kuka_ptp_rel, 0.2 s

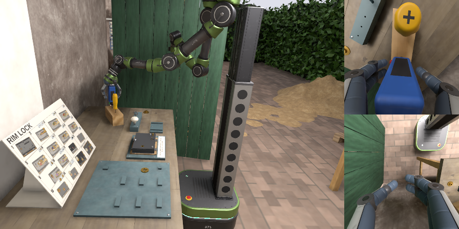R joints 37 0 138 -30 -107 -149, 325 -470 303, -1 0 -100, -8 100 0, 16, tips 0 -17 146, 12 16 147, -12 16 146. L joints -19 40 50 -32 -65 -125, 722 57 145, -1 0 -100, 87 49 0, 60, tips 0 39 145, 12 -38 146, -12 -38 146. Torso joints 789. Base. Camera 339 1507 616, -2 -93 -37, -100 -1 6

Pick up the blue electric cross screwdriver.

R: GRIP(15.5)
L: PTP_REL {A1 0.03, A2 0.10, A3 -1.19, A4 -0.29, A5 0.94, A6 0.64}
L: GRIP(60.1)
